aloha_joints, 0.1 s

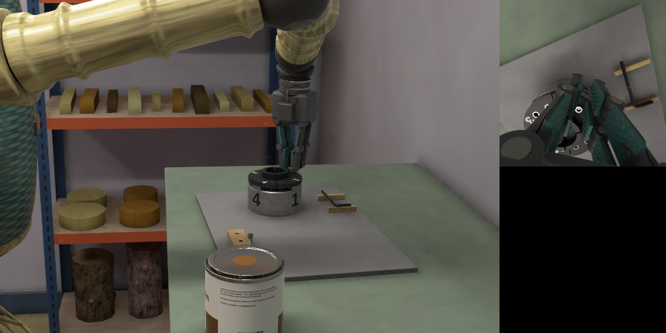R joints 107 15 68 98 105 71 -154, 700 115 96, 0 0 -100, 77 -63 0, 13. Torso joints 775. Base. Camera 300 -1291 517, 21 94 -29, 98 -21 2
[1.873, 0.263, 1.191, 1.707, 1.832, 1.244, -2.680, 0.12, 0.775, 0.000, 0.000, 0.000]

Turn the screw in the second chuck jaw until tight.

[1.876, 0.263, 1.187, 1.706, 1.835, 1.241, -2.637, 0.12, 0.775, 0.000, 0.000, 0.000]
